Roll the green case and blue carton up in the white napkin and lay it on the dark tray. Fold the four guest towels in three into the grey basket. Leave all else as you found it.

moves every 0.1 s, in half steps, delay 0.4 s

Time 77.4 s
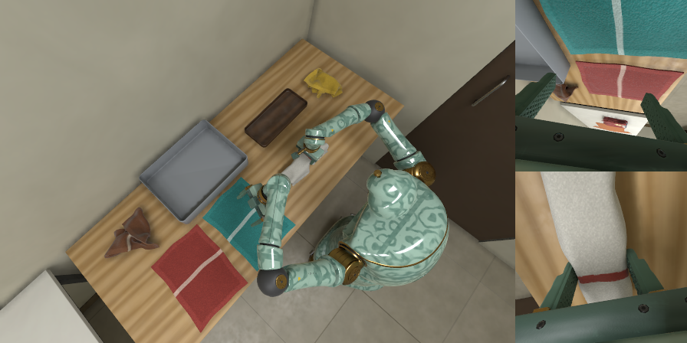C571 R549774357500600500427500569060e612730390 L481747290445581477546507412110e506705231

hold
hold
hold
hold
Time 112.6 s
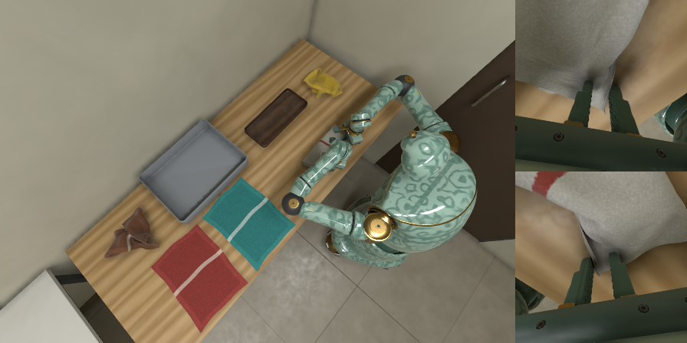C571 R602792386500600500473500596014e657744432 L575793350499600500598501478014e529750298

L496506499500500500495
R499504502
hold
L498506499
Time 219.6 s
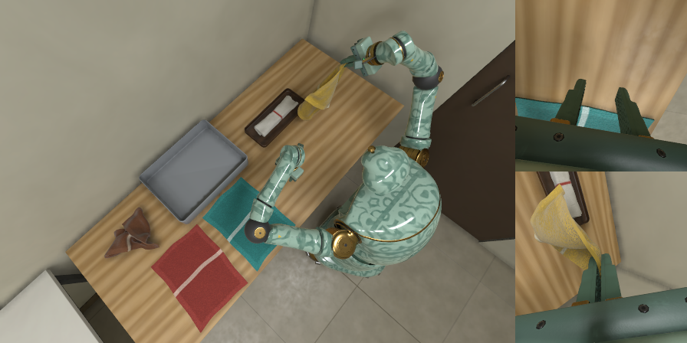C571 R576689414453577544444436552003e651696405 L527766331501600500573500432039e495727269

hold
hold
hold
hold
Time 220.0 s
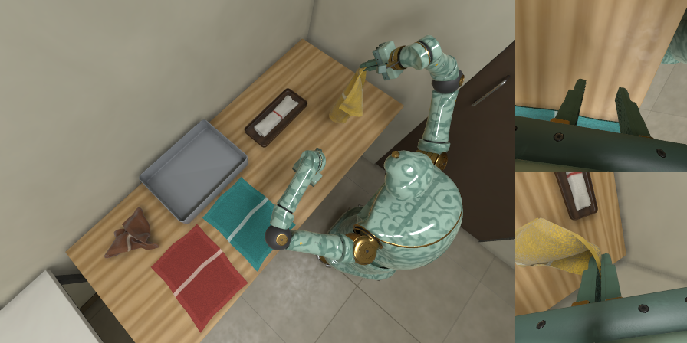C571 R590689410453576544444435552003e667696401 L542766327500600500573500432039e511727264

hold
hold
hold
hold
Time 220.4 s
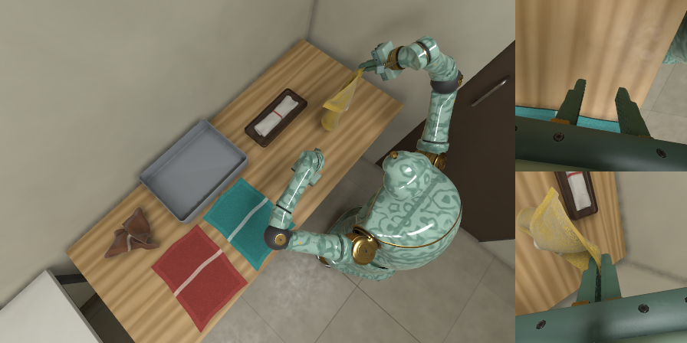C571 R589689410453577544444436552003e667696400 L541766327500600500573500432039e511727264

hold
hold
hold
hold
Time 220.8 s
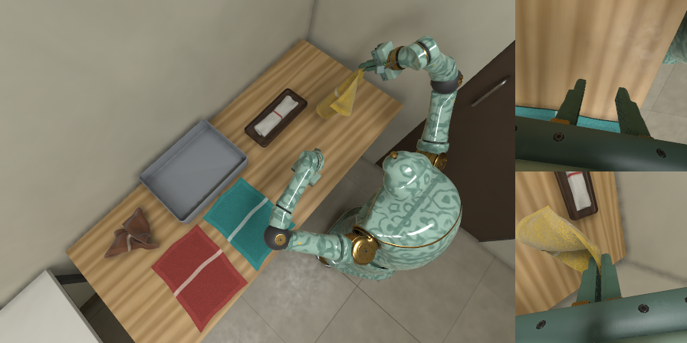C571 R589689410453577544444436552003e667696400 L541766327500600500573500432039e511727264

hold
hold
hold
hold
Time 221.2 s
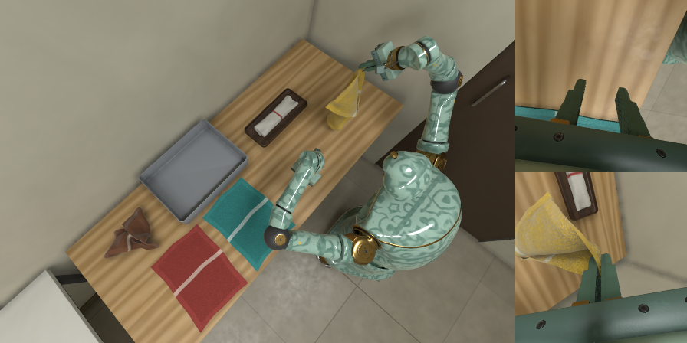C571 R589689410453577544444436552003e667696400 L541766327500600500573500432039e511727264

hold
hold
hold
hold
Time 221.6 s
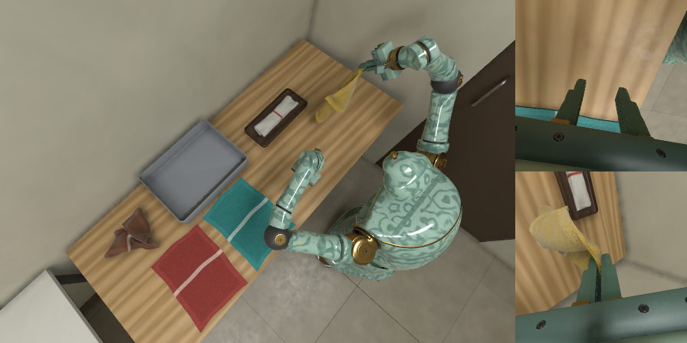C571 R589689410453577544444436552003e667696400 L541766327500600500573500432039e511727264

hold
hold
hold
hold
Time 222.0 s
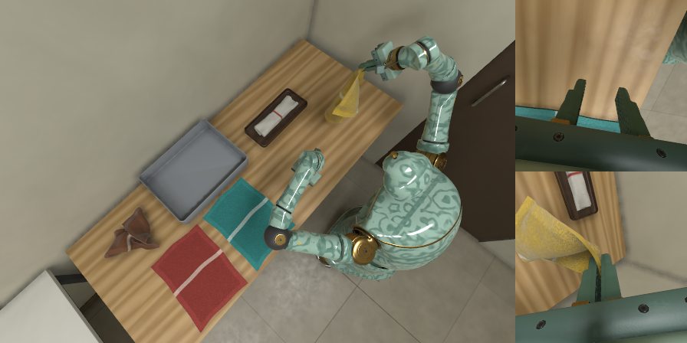C571 R589689410453577544444436552003e667696400 L541766327500600500573500432039e511727264

hold
hold
hold
hold
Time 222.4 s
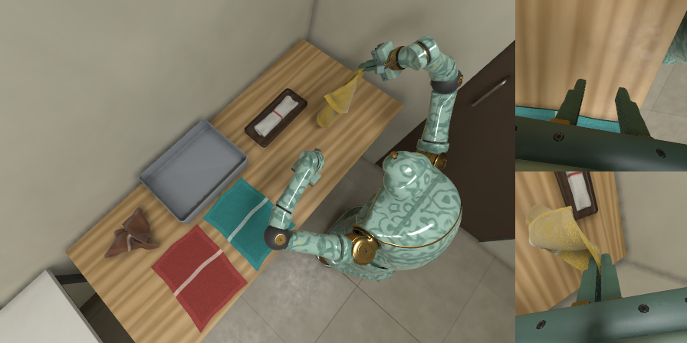C571 R589689410453577544444436552003e667696400 L541766327500600500573500432039e511727264

hold
hold
hold
hold
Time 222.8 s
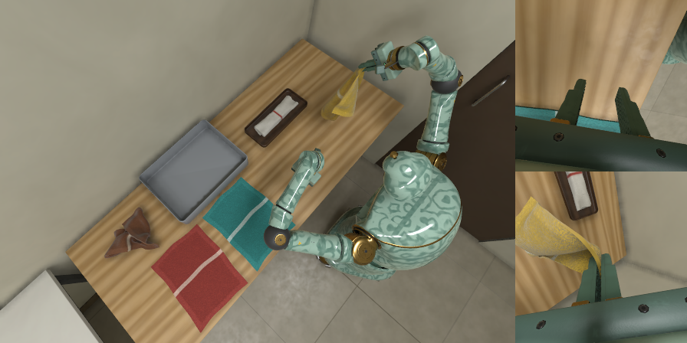C571 R589689410453577544444436552003e667696400 L541766327500600500573500432039e511727264

hold
hold
hold
hold
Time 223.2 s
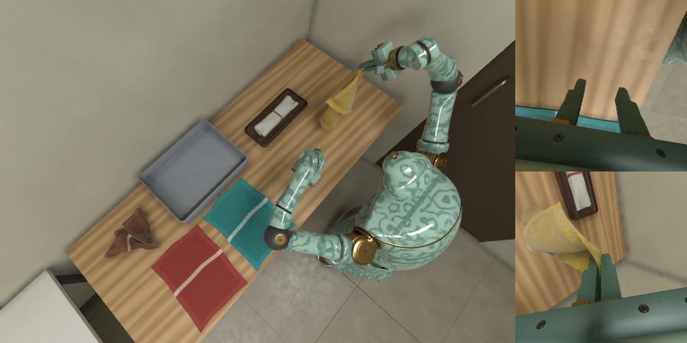C571 R589689410453577544444436552003e667696400 L541766327500600500573500432039e511727264

hold
hold
hold
hold
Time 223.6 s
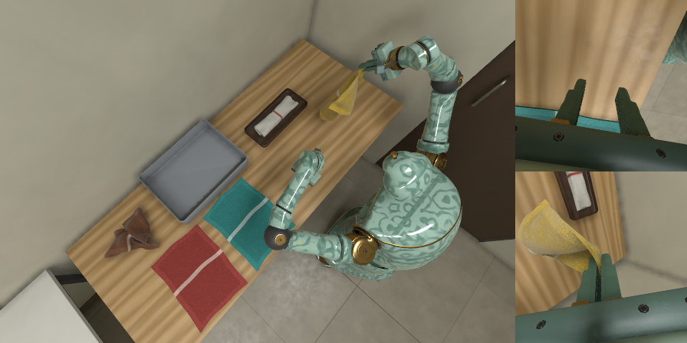C571 R589689410453577544444436552003e667696400 L541766327500600500573500432039e511727264

hold
hold
hold
hold
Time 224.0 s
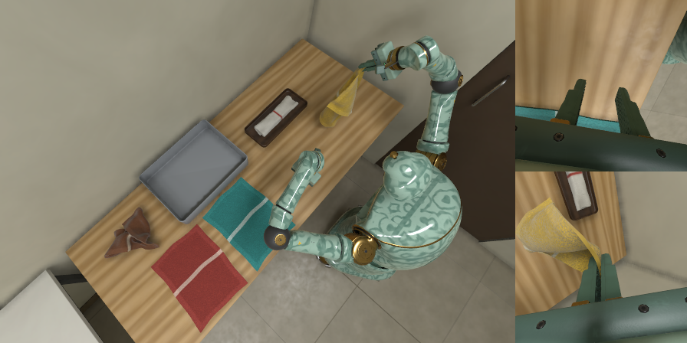C571 R589689410453577544444436552003e667696400 L541766327500600500573500432039e511727264

hold
hold
hold
hold
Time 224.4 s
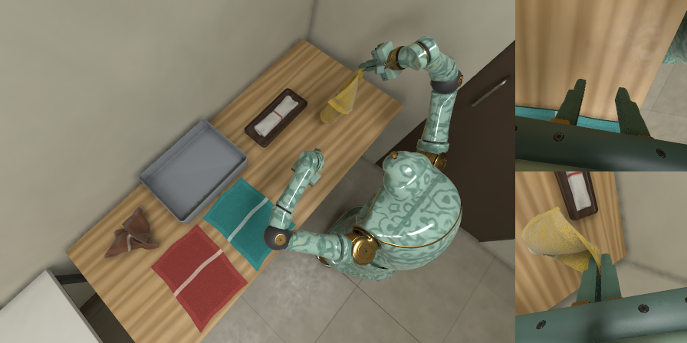C571 R589689410453577544444436552003e667696400 L541766327500600500573500432039e511727264

hold
hold
hold
hold
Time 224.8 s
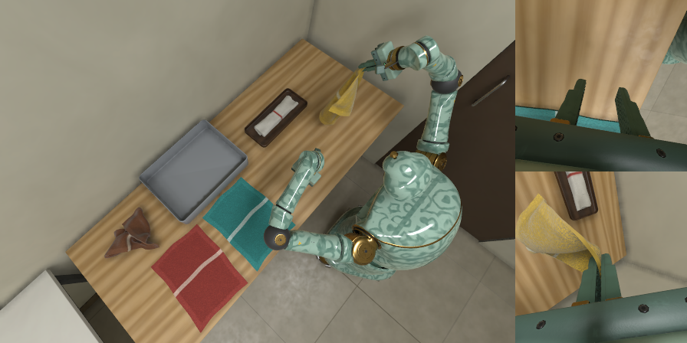C571 R589689410453577544444436552003e667696400 L541766327500600500573500432039e511727264

hold
hold
hold
hold
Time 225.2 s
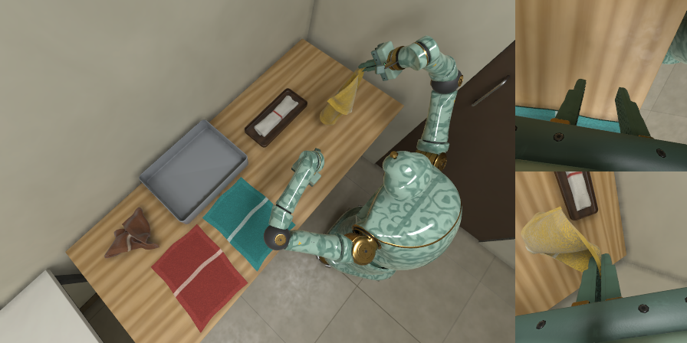C571 R589689410453577544444436552003e667696400 L541766327500600500573500432039e511727264

hold
hold
hold
hold
